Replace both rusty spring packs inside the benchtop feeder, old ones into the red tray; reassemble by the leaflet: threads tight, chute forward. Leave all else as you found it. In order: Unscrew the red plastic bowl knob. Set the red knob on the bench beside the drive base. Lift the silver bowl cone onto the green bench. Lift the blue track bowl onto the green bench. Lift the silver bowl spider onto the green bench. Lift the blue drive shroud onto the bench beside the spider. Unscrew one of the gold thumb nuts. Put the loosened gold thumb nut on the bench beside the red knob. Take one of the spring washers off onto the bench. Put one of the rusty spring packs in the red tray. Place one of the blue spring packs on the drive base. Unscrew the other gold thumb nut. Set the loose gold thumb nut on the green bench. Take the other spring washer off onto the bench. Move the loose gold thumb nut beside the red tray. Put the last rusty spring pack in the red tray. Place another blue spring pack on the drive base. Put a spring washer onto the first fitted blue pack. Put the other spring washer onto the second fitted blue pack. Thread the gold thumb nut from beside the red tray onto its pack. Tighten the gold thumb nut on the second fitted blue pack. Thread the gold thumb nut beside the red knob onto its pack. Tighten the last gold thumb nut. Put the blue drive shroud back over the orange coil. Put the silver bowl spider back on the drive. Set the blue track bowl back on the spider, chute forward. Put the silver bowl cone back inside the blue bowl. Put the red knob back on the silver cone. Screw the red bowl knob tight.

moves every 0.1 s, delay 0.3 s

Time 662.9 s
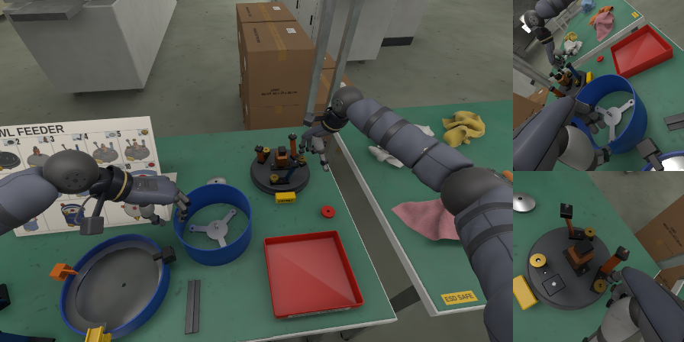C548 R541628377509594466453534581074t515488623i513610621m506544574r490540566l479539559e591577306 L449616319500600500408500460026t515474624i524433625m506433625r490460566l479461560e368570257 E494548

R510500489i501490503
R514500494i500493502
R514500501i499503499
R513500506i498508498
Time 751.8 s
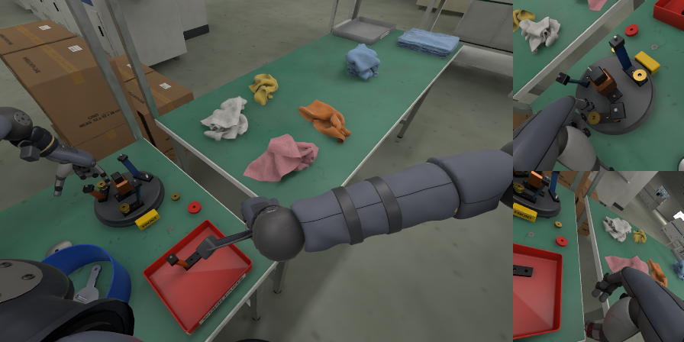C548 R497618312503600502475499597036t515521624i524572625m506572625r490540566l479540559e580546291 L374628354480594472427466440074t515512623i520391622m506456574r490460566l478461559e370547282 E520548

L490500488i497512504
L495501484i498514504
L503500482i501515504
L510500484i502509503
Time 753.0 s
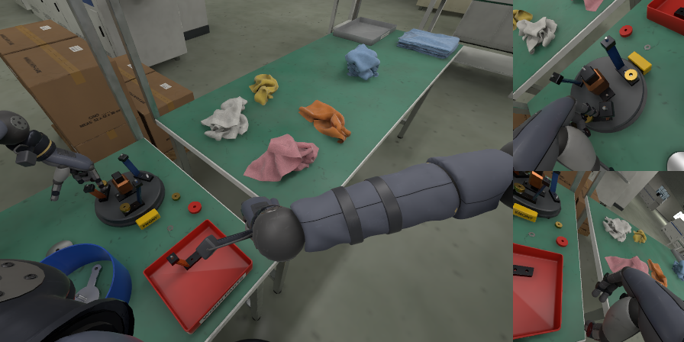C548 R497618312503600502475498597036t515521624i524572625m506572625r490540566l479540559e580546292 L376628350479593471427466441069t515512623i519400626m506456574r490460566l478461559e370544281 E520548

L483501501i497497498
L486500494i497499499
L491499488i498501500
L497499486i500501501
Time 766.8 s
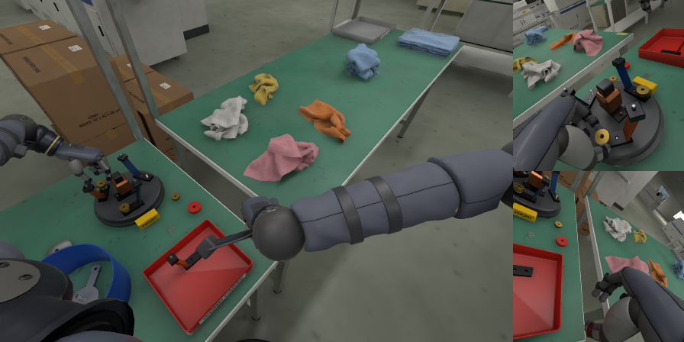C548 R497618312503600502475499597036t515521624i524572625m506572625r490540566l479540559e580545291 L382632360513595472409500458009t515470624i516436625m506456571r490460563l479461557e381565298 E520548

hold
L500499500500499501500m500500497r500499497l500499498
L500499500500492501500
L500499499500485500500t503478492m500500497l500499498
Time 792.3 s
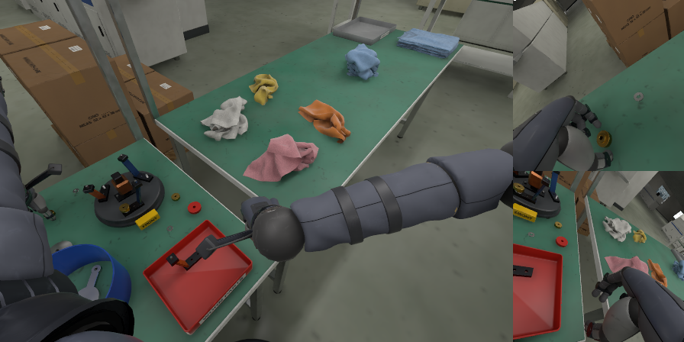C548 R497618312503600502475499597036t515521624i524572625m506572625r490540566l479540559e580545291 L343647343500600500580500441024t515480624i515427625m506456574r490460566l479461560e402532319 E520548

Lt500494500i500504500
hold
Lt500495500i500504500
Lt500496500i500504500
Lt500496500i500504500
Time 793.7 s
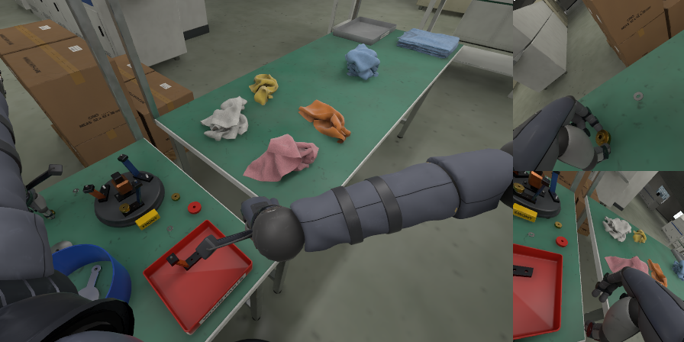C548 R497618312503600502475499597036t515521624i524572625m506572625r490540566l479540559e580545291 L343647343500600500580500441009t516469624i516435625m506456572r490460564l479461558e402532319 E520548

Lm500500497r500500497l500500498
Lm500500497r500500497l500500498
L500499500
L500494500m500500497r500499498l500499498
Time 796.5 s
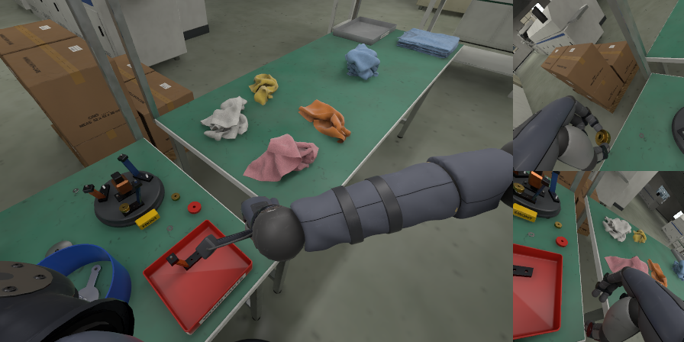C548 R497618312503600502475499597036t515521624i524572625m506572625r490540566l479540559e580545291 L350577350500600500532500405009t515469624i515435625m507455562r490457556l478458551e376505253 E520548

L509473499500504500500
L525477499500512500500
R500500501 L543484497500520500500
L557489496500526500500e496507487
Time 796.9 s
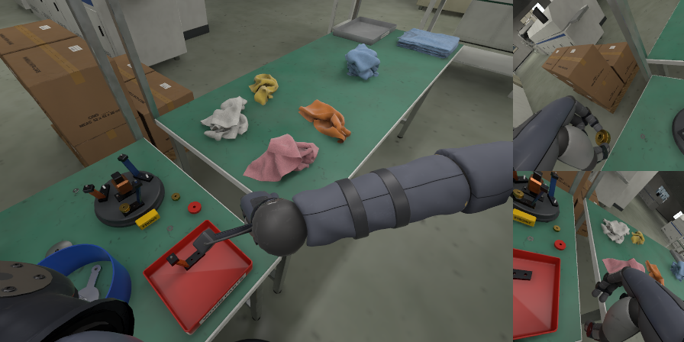C548 R497613311503600502475499597036t515521624i524572625m506572625r490540566l479540559e580542291 L351569350500600500531500405009t515469624i515435625m507455562r490457556l478458551e377504251 E520548

L565492495500530500500e495509492
L569495495500531499500e493513497
L570497496500531499500e491516504
R500500500 L569498497500532499500e490517512
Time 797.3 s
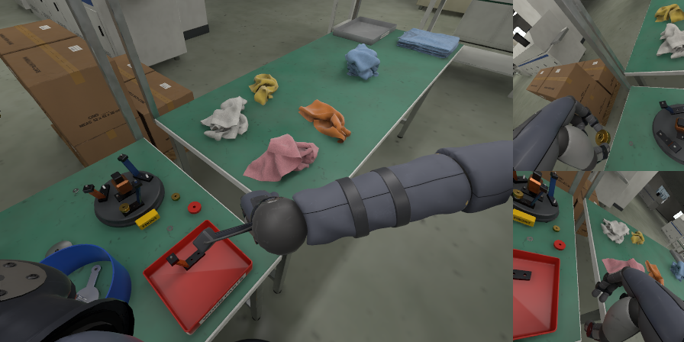C548 R497613312503600502475499597036t515521624i524572625m506572625r490540566l479540559e580543291 L370563349499600500500500400009t515469624i515435625m507455562r490457556l478458551e376507246 E520548

L569500496499532499500
L569502496499532499500
L570503496500532499500
L570505496500531499500e495523542
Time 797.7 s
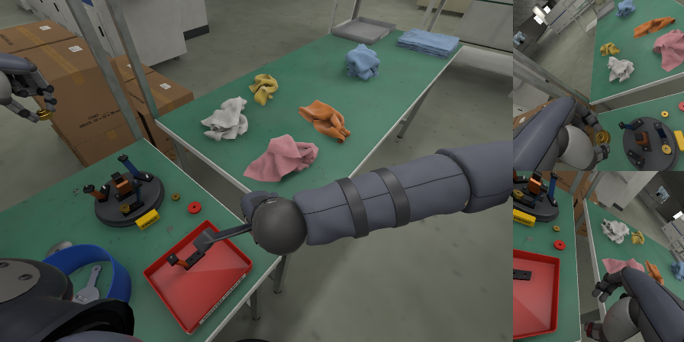C548 R497613312503600502475499597036t515521624i524572625m506572625r490540566l479540559e580543291 L400562347499600501455500411009t515469624i515435625m507455562r490457556l478458551e372513250 E520548

L566507496500529500500e498527548
L548507497499522499500e499527540
L530506498499514499500e501521529
L521505498500510499500e501518521
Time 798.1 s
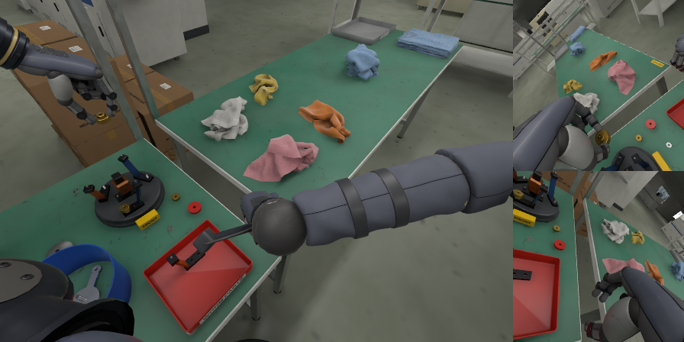C548 R497613312503600502475499597036t515521624i524572625m506572625r490540566l479540559e580543291 L429563345499600500419500441009t515469624i515435625m507455562r490457556l478458551e370523267 E520548

L520505498500509499500
L519505499500508499500e503522521
L519506500500508500500e505508517
L520512499500509500500e506490511
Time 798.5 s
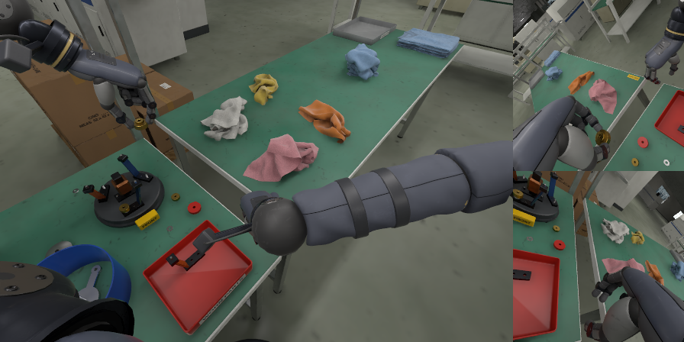C548 R497613312503600502475499597036t515521624i524572625m506572625r490540566l479540559e580543291 L443566344500600500409500460009t515469624i515435625m507455562r490457556l478458551e370533278 E520548

L519517498500509499500
L513512498t502485496
hold
hold
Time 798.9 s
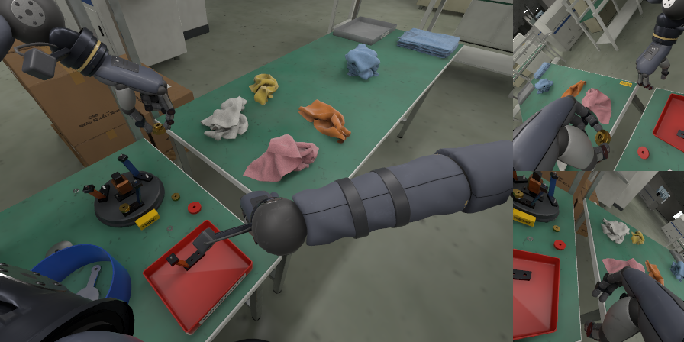C548 R497613312503600502475499597036t515521624i524572625m506572625r490540566l479540559e580543291 L451570343500600500404500472009t515469624i515435625m507455562r490457556l478458551e373531284 E520548

hold
hold
B500500504
B500500511
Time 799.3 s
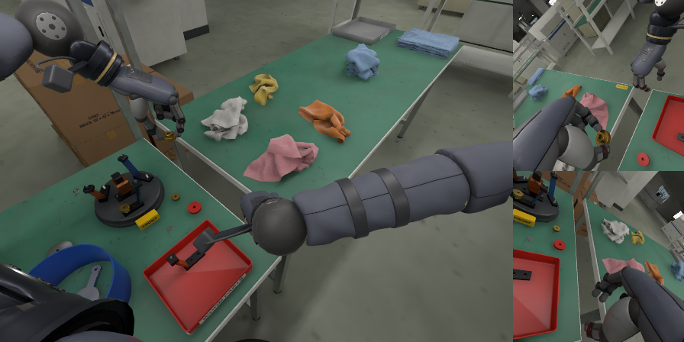C548 R497613312503600502475499597036t515521624i524572625m506572625r490540566l479540559e580543291 L453572343501600500403501474010t515469624i515435625m507455562r490457556l478458551e373531284 E520548

B500500521
B500500530
B500500538
B500500545
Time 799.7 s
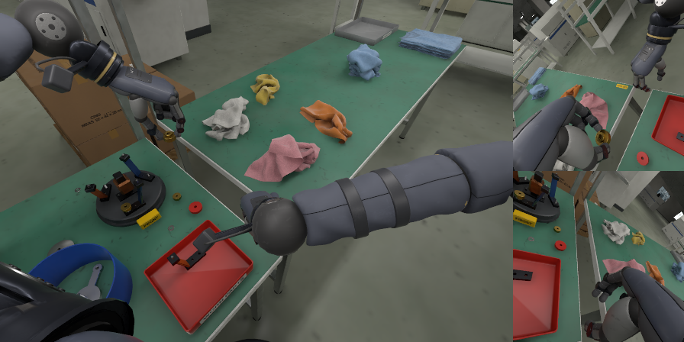C548 R497613312503600502475499597036t515521624i524572625m506572625r490540566l479540559e579543292 L453572343501600500403501474010t515469624i515435625m507455562r490457556l478458551e372531283 E520548

L499499499 B500500552
R499500499 B500500559
B500500565
L499500500 B500500570
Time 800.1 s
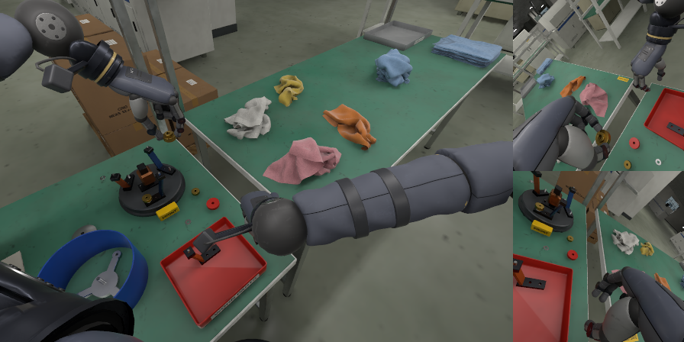C548 R497613312503600502475499597036t515521624i524572625m506572625r490540566l479540559e579543293 L453572343501600500403501474010t515469624i515435625m507455562r490457556l478458551e371531282 E520548

L499500500500500501500 B500500574
R500499500 B500500578
B500500581
B500500583
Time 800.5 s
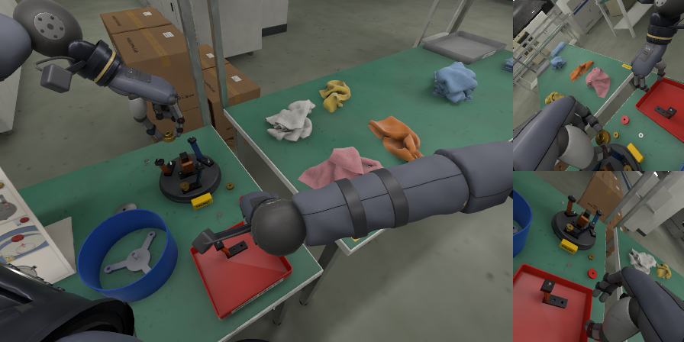C548 R497613311503600502475499597036t515521624i524572625m506572625r490540566l479540559e578543293 L453572343501600500403501474010t515469624i515435625m507455562r490457556l478458551e371531281 E520548

B500500583
B500500583
B500500582
B500500580
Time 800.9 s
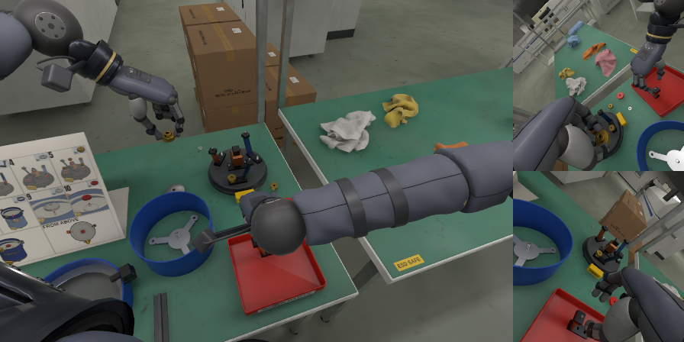C548 R497613312503600502475499597036t515521624i524572625m506572625r490540566l479540559e578543293 L453572343500600500403500474010t515469624i515435625m507455562r490457556l478458551e371531280 E520548

B500500577
B500500573
B500500568
B500500563
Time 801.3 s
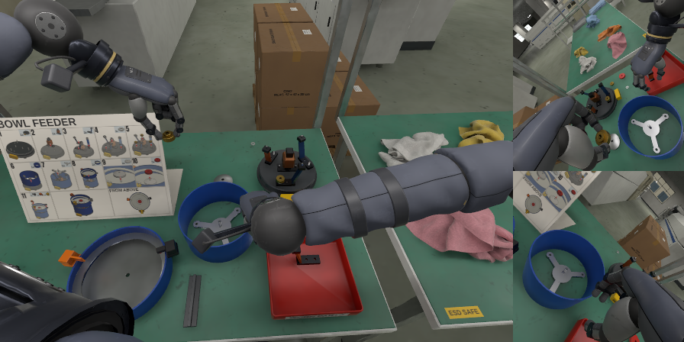C548 R497613312503600502475499597036t515521624i524572625m506572625r490540566l479540559e578543293 L453572343500600500403500474010t515469624i515435625m507455562r490457556l478458551e371531281 E520548

B500500557
B500500549
B500500541
L502500500 B500500534
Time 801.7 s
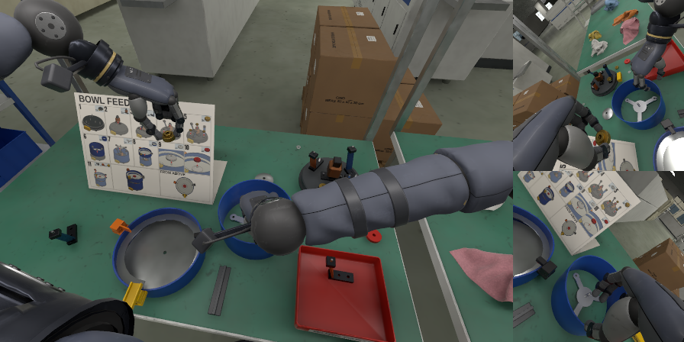C548 R497613312503600502475499597036t515521624i524572625m506572625r490540566l479540559e579543293 L453572343500600500403500474010t515469624i515435625m507455562r490457556l478458551e372531282 E520548

B500500526
R502500500 B500500517
L502499500500501500500 B500500508
hold
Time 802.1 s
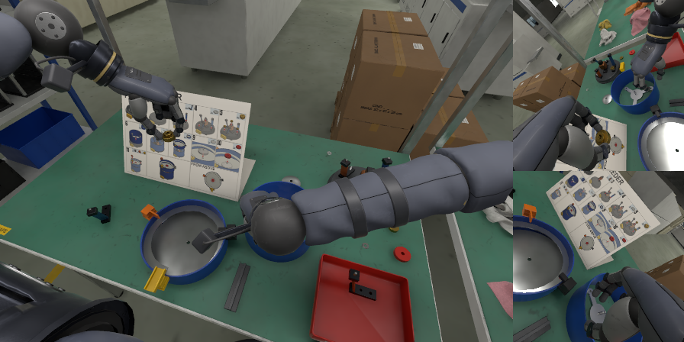C548 R497613312503600502475499597036t515521624i524572625m506572625r490540566l479540559e580543292 L453572343500600500403500474010t515469624i515435625m507455562r490457556l478458551e373530283 E520548

hold
hold
hold
hold
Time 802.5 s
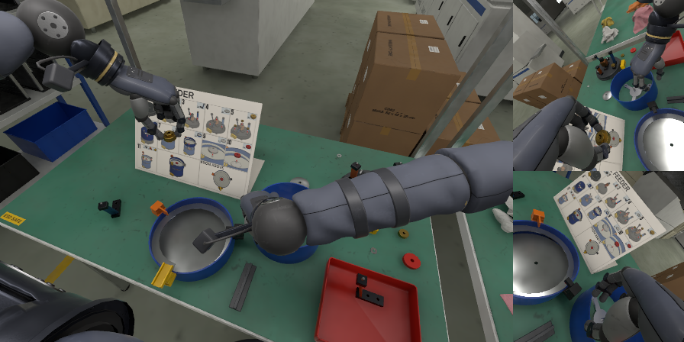C548 R497613312503600502475499597036t515521624i524572625m506572625r490540566l479540559e580543291 L453572344500600500403500475010t515469624i515435625m507455562r490457556l478458551e373530285 E520548

Le499508502
Le498516504
Le499518505
Le499516504
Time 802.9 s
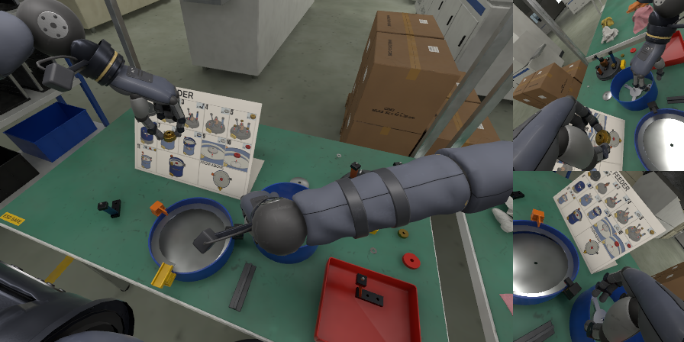C548 R497613312503600502475499597036t515521624i524572625m506572625r490540566l479540559e580543291 L453572344500600500403500475010t515469624i515435625m507455562r490457556l478458551e373531285 E520548

Le500514504
hold
Le500507502
Le500509503
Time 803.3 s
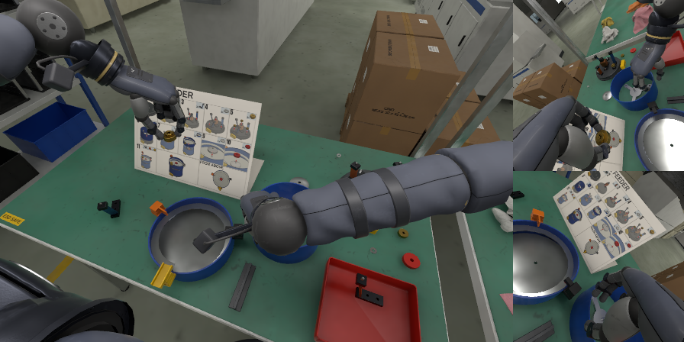C548 R497613312503600502475499597036t515521624i524572625m506572625r490540566l479540559e580543291 L453572344500600500403500475010t515469624i515435625m507455562r490457556l478458551e373538287 E520548

hold
Le500505502
hold
hold
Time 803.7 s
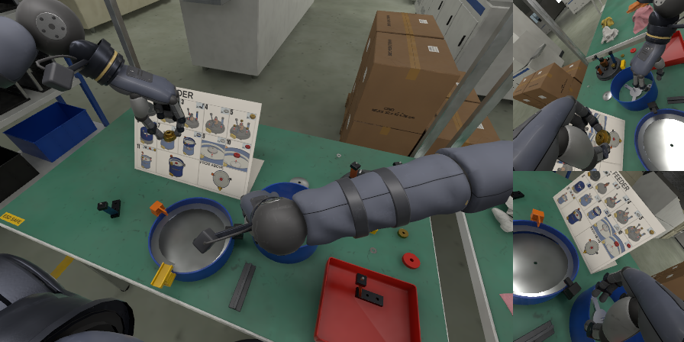C548 R497613312503600502475499597036t515521624i524572625m506572625r490540566l479540559e580543291 L453572344500600500403500475010t515469624i515435625m507455562r490457556l478458551e373541288 E520548

Le500504502
hold
hold
Re500500501 Le500504501
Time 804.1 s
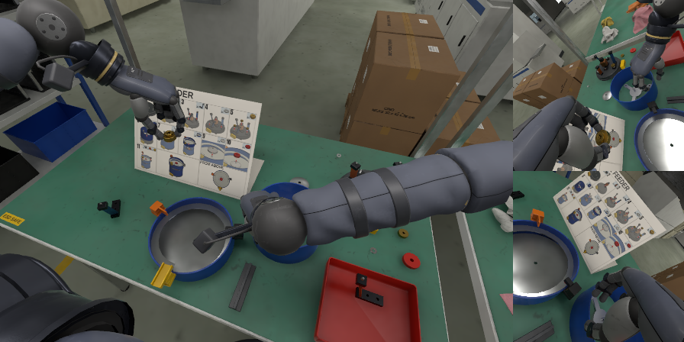C548 R497613312503600502475499597036t515521624i524572625m506572625r490540566l479540559e580543291 L453572344500600500403500475010t515469624i515435625m507455562r490457556l478458551e373542288 E520548

hold
hold
hold
hold
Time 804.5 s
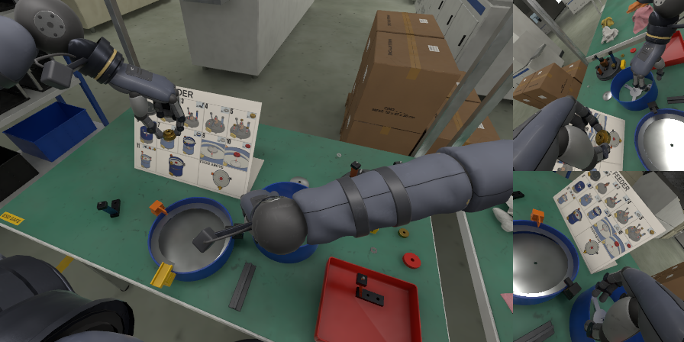C548 R497612312503600502475499597036t515521624i524572625m506572625r490540566l479540559e580542291 L453571344500600500403500475010t515469624i515435625m507455562r490457556l478458551e373543288 E520548

hold
L498499500500499500500
L496499500500498500500
L495498500499498500500
L495498500499497499500
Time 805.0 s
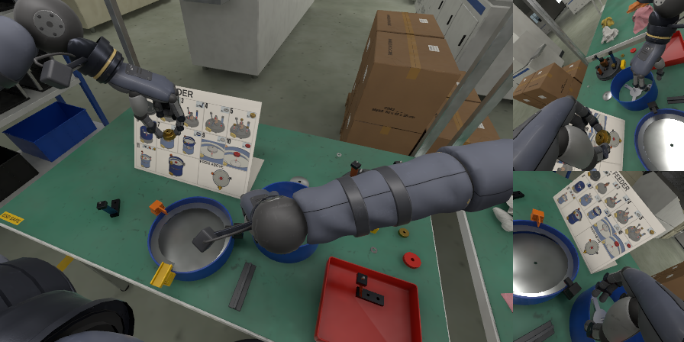C548 R497612312503600502475499597036t515521624i524572625m506572625r490540566l479540559e580542291 L453571344500600500403500474010t515469624i515435625m507455562r490457556l478458551e373543288 E520548

L494498500499496499500
L492498500499496499500
L492498500499495499500
L492498500499495500500
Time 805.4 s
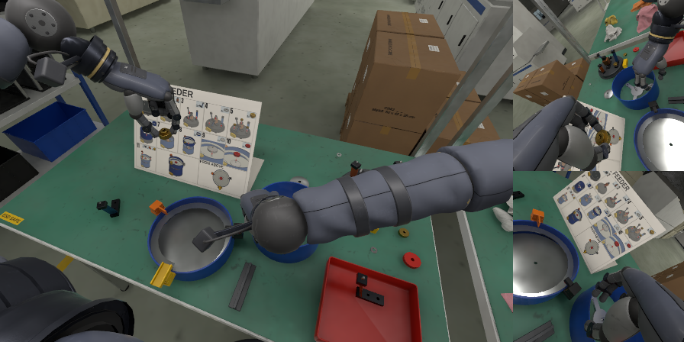C548 R497612312503600502475499597036t515521624i524572625m506572625r490540566l479540559e580542291 L450571344501600498405501470010t515469624i515435625m507455562r490457556l478458551e372544287 E520548

L492498499499495500500
L493498499498495499500e497507495
L495499499498495498500e498507496
L496499500498495499500
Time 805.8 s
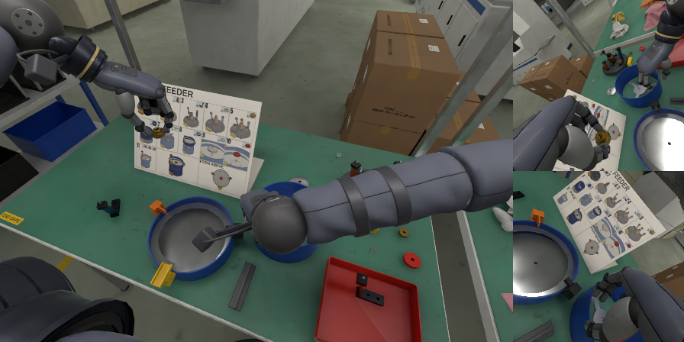C548 R497612312503600502475499597036t515521624i524572625m506572625r490540566l479540559e580542291 L447570344502600497407501463010t515469624i515435625m507455562r490457556l478458551e371547284 E520548

L498500500498495499500
L501500499498496498500
L504500499t500485496i503516495
L506499499499498499500
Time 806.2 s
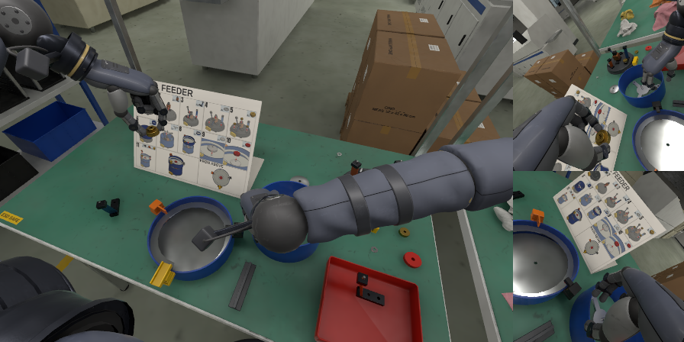C548 R497611312503600502475499597036t515521624i524572625m506572625r490540566l479540559e581541291 L445569343505600494410502456010t515469624i515435625m507455562r490457556l478458551e371548283 E520548

L508499500498498498500e501497503
L509498500e501495503
L509498500499500499500e501494504
L508498499499501499500t503484495e501494505
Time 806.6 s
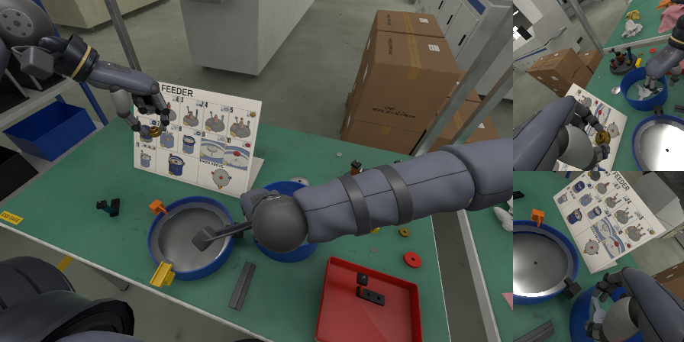C548 R497612312503600502475499597036t515521624i524572625m506572625r490540566l479540559e580541291 L447569343507599492412503453010t514470624i516435625m507455562r490457556l478458551e371548283 E520548

L509498499499501498500e502495505
L511497500499501498500e503492506
L514496500498501499500
L518494499498502498500
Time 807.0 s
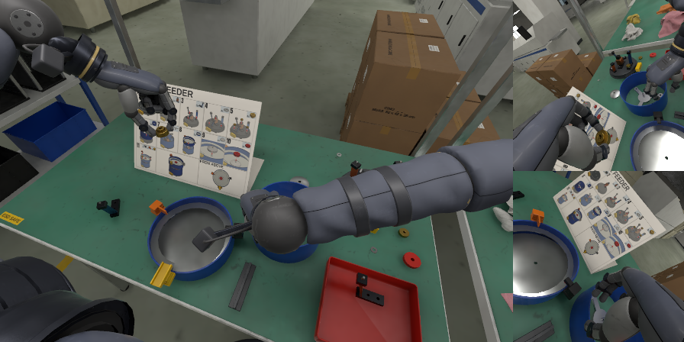C548 R497612312503600502475499597036t515521624i524572625m506572625r490540566l479540559e580542291 L451569343509599490411504454010t514470624i516435625m507455562r490457556l478458551e371546285 E520548

L520493499498503498500
L521491498498504498500
L521490498499504498500
L520490498499503499500
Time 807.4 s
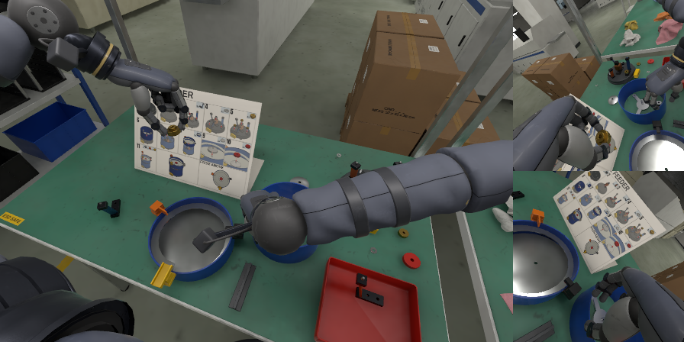C548 R497613312503600502475499597036t515521624i524572625m506572625r490540566l479540559e580542291 L458567343511599487410505456010t515470624i516435625m507455562r490457556l478458551e374542289 E520548

L519490497498503499500
L517491497498503498500
L515492497499503498500
L512493497499502499500
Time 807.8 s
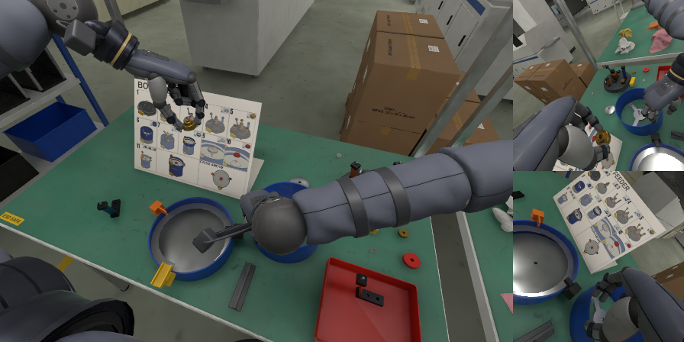C548 R497613312503600502475499597036t515521624i524572625m506572625r490540566l479540559e580542291 L467563342512598484408505461010t515470624i516435625m507455562r490457556l478458551e378535295 E520548

L509494498499501499500
L507495498500501499500
L505496499
L502498499500501500500
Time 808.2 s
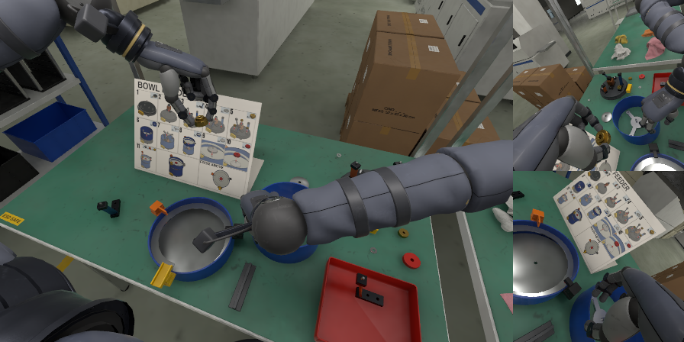C548 R497613312503600502475499597036t515521624i524572625m506572625r490540566l479540559e580542291 L473560340514597482407506464010t515470624i516435625m507455562r490457556l478458551e380532297 E520548

hold
hold
hold
hold
